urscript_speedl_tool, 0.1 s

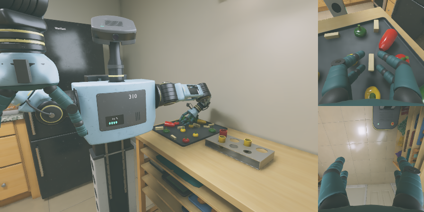R -208 111 266, 0 100 0, 84 0 54, 112, tips 19 -66 131, 19 66 131, -19 66 131, -19 -66 131. L 178 412 1193, -75 64 -16, -21 0 98, 26, tips 19 22 131, 19 -21 131, -19 -21 131, -19 21 131. Base. Camera 1330, 0 23 97, 100 1 0

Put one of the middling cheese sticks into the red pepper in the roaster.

speedl(in_tool([0.000, 0.000, 0.000, 0.00, 0.00, 0.00]), a=5) # right
rq_move(0) # right
set_thumb([0.000, 0.000, 0.000]) # right
set_index([0.000, 0.000, 0.000]) # right
set_middle([0.000, 0.000, 0.000]) # right
set_ring([0.000, 0.000, 0.000]) # right
speedl(in_tool([-0.043, 0.005, 0.035, 0.00, 0.00, 0.00]), a=5) # left
rq_move(194) # left
set_thumb([0.000, 0.000, 0.000]) # left
set_index([0.000, 0.000, 0.000]) # left
set_middle([0.000, 0.000, 0.000]) # left
set_ring([0.000, 0.000, 0.000]) # left
set_base([0.000, 0.000, 0.00])
